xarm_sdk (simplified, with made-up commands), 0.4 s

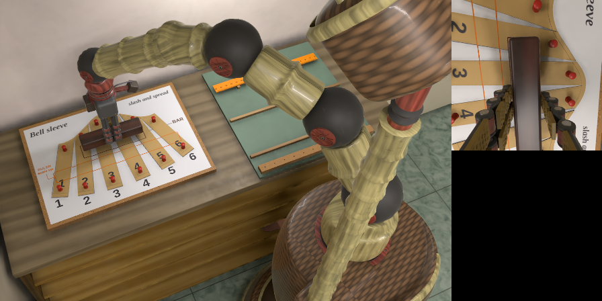R 693 260 74, 6 -2 -100, 95 -30 7, 39. Base. Camera -182 636 1291, 42 -39 -82, -66 -75 3
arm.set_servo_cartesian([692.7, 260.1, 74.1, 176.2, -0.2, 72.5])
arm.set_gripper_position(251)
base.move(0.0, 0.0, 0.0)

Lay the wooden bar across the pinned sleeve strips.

arm.set_servo_cartesian([692.0, 260.0, 57.2, 176.2, -0.2, 72.5])
arm.set_gripper_position(200)
base.move(0.1, 0.1, 0.0)
